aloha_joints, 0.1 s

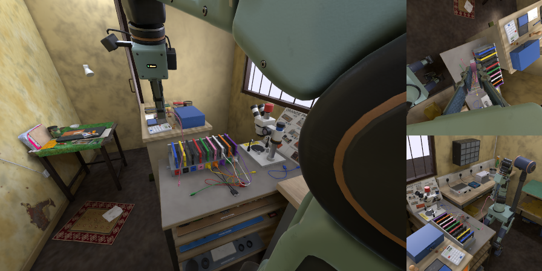R joints -28 -7 -6 77 -10 89 -65, 425 104 1263, 40 -1 -92, 91 -8 40, 15. Torso joints 227. Base. Camera 6 107 1391, 83 -27 -48, -31 -95 0
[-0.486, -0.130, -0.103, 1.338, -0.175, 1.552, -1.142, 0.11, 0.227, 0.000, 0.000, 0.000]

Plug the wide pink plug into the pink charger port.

[-0.487, -0.133, -0.100, 1.330, -0.163, 1.547, -1.116, 0.00, 0.227, 0.000, 0.000, 0.000]
